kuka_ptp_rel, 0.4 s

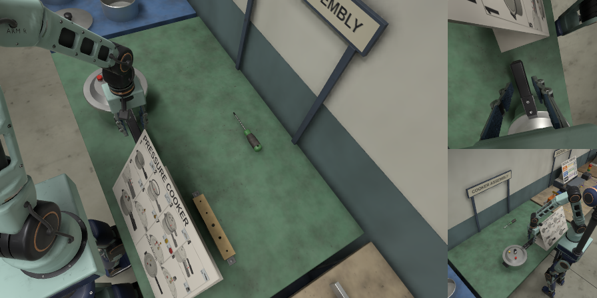R joints -54 19 -12 123 6 39 130, 313 265 1015, -1 0 -100, -100 5 1, 50. Torso joints 443. Base. Camera 246 -271 1767, 32 39 -86, 86 -49 10

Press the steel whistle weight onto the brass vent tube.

PTP_REL {A1 0.63, A2 2.79, A3 0.60, A4 0.72, A5 1.14, A6 -3.45, A7 -1.04}
